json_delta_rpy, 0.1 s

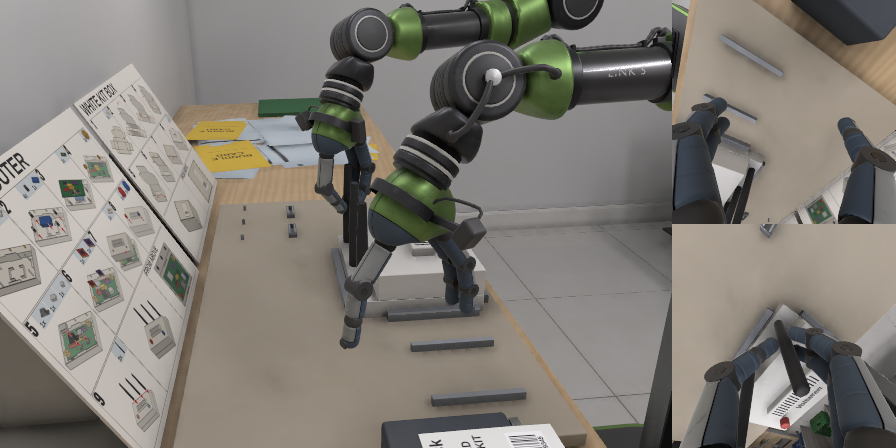R 531 -82 112, -12 -11 -99, -73 -67 16, 10, tips 0 -14 145, 12 13 146, -12 13 146. L 511 257 108, 0 0 -100, 91 42 0, 122, tips 0 70 145, 12 -69 146, -12 -69 146. Base. Camera 643 804 435, -10 -92 -38, -99 11 -1

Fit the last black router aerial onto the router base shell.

{"right": {"position": {"x": -0.6, "y": 0.2, "z": -0.7}, "rotation": {"roll": 0.0, "pitch": 0.2, "yaw": 12.7}, "grip": 0.10}}
